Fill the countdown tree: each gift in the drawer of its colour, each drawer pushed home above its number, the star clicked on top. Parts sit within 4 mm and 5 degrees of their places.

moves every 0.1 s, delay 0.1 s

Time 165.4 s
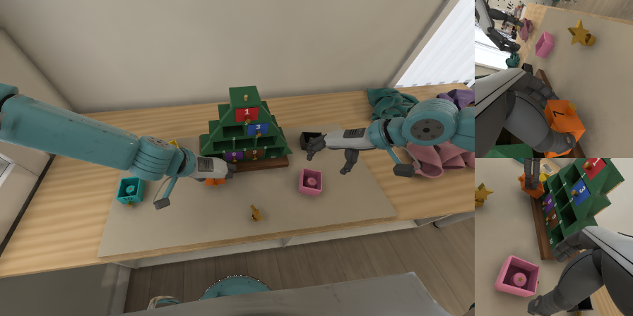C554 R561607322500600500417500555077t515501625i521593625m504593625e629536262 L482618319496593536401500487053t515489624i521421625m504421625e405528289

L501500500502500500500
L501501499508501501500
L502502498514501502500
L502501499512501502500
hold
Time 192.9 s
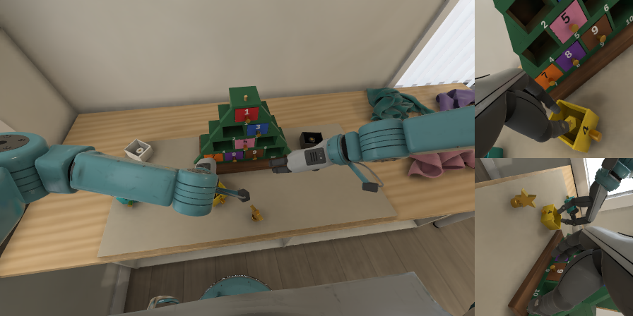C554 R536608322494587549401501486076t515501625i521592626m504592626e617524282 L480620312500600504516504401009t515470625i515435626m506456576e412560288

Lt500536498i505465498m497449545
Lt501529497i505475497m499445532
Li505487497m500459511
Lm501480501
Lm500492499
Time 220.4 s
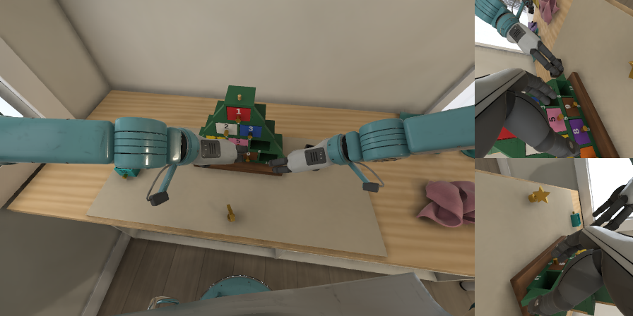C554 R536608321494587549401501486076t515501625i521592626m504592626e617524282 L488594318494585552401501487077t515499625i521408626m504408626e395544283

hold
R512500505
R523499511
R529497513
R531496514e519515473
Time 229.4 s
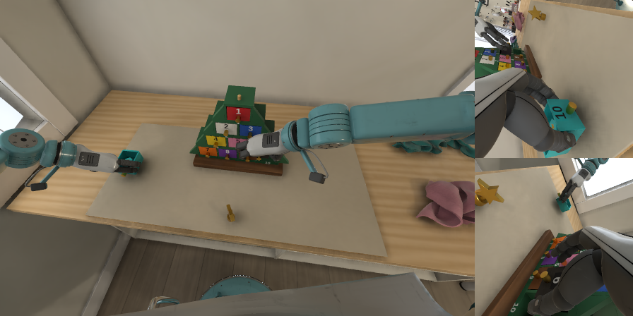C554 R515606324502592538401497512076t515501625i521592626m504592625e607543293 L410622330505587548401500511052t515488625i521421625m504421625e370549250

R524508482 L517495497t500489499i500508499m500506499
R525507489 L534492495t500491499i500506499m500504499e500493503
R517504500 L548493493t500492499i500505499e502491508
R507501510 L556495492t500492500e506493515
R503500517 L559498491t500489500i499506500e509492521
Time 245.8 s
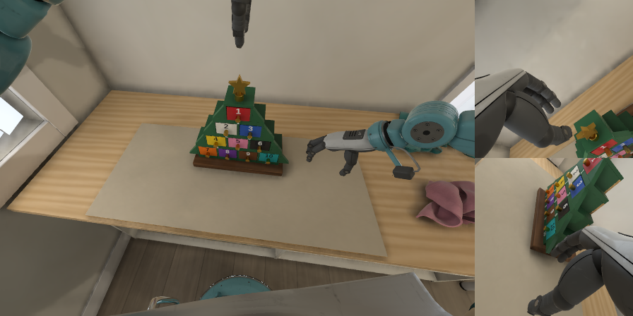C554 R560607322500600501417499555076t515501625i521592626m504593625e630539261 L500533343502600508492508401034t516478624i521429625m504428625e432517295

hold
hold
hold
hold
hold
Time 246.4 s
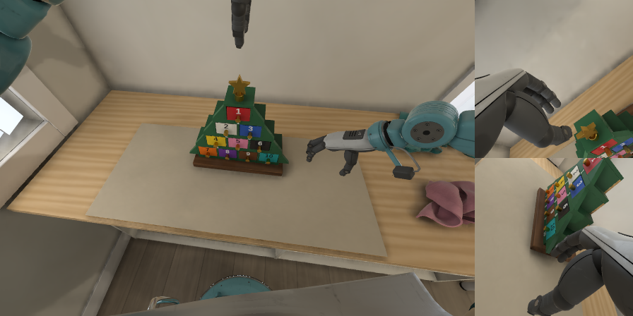C554 R560607322500600501417499555076t515501625i521592626m504593625e630539261 L500533343502600508492508401034t516478624i521429625m504428625e432517295

done
